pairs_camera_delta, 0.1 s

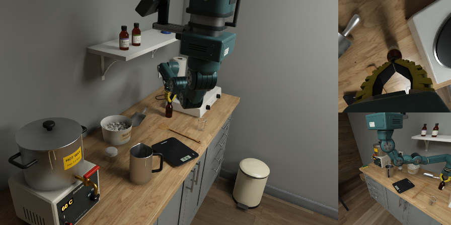R 6 -72 1803, -7 87 49, 65 -33 68, 0. Base. Camera 890, 8 -88 -47

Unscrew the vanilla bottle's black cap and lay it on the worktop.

position x=-1 y=+32 z=+3 rotation rx=-0.7 ry=-10.4 rz=-5.2 | base forward=+0 left=+0 turn_left=+0.0
